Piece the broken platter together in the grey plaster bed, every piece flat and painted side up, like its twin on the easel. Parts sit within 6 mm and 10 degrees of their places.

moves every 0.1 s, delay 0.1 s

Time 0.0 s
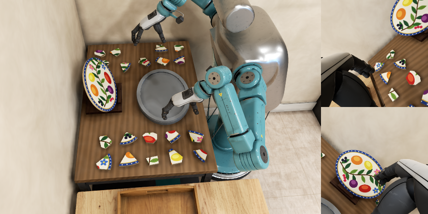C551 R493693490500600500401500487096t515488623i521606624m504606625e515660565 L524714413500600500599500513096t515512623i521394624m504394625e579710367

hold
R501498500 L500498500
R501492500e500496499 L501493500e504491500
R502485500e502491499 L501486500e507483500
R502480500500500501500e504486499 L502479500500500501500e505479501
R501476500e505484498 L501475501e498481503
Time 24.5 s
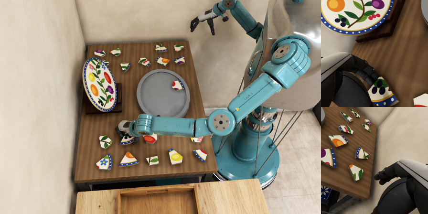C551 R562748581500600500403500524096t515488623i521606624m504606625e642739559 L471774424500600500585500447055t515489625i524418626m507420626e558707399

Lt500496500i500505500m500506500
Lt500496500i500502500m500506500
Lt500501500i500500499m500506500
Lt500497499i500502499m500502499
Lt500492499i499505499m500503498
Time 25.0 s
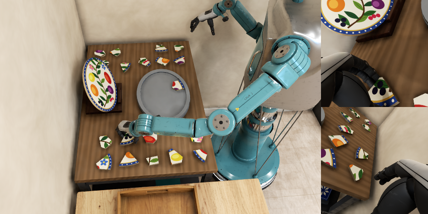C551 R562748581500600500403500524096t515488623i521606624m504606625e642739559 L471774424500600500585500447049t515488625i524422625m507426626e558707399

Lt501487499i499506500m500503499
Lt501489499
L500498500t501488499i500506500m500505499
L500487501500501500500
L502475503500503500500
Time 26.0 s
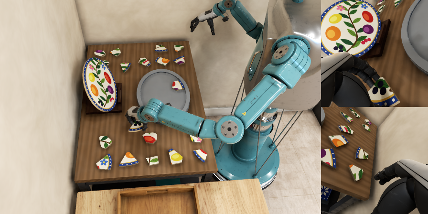C551 R562748581500600500403500524096t515488623i521606624m504606625e642739559 L486760436501600497575497433046t515486624i524423626m507426625e565704387

L544500535499511497500
L544500534499511497500
L543501533500511497500
L536507528500510497500
L528511522500509498500
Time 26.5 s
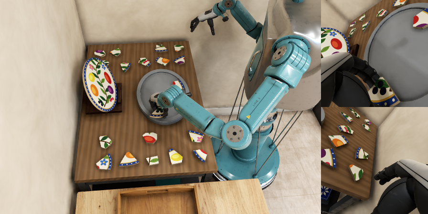C551 R562748581500600500403500524096t515488623i521606624m504606625e642739559 L508761453505600495560493420046t515486624i524423626m507426625e569707385

L516509513
L505503504500502499500
hold
hold
hold
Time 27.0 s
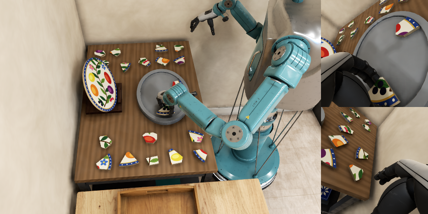C551 R562748581500600500403500524096t515488623i521606624m504606625e642739559 L512763456506600494555492417046t515486624i524423626m507426625e570708386

hold
L499503500
L499507500501499499500
L500510500
L500509500
L500506500
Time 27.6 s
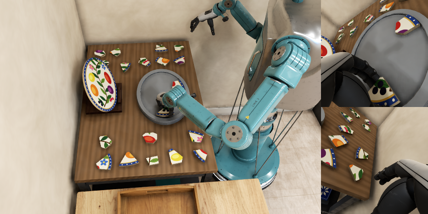C551 R562748581500600500403500524096t515488623i521606624m504606625e642739559 L512766457507600495556492418046t515486624i524423626m507426625e570709387

hold
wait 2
L500501500t500494500i500503500m500502500
Lt500499500i500501500m500501500
Lt500501500i500499500m500499500
L500498500t500502500i500498500m500498500
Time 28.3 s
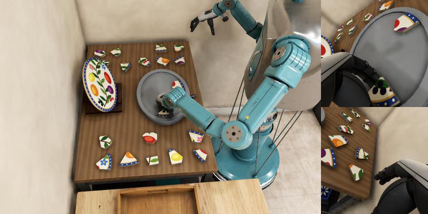C551 R562748581500600500403500524096t515488623i521606624m504606625e642739559 L512767456507600495556492418048t515487625i524422626m507426626e570710387

L501488499500498500500t500502500i500497500m500497500
L501478494500495501500t500503500i500497500m500495500
L504481479500490502500t500508500i500492500m500489500
L507490463500485502500t500511500i500488500m500485500
L508496455500482502500t500508500
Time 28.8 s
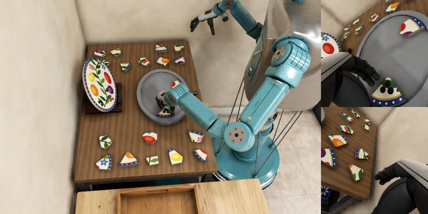C551 R562748581500600500403500524096t515488623i521606624m504606625e642739559 L513760450506600496565493424062t515493625i524415626m507417626e575704379

L508498454500481502500
L509500455500481502500
L509500454500481502500
L508500454500481502500m499500500
L508501454500481502500
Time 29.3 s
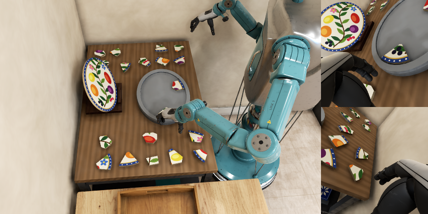C551 R562748581500600500403500524096t515488623i521606624m504606625e642739559 L518760426503600498587496452077t515499625i524408626m507408626e588688364

L509502454501481502500
L508505456501481501500
L507513465501483501500
L505519475501485501500
L503514486501490500500
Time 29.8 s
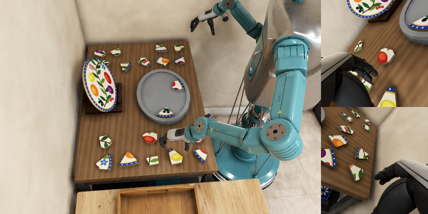C551 R562748581500600500403500524096t515488623i521606624m504606625e642739559 L522763404500600500598500482077t515499625i524408626m506408626e589673360

L502506495500496500500
L501501499
hold
hold
L499510500t500498500i499501500m500502500e503513501
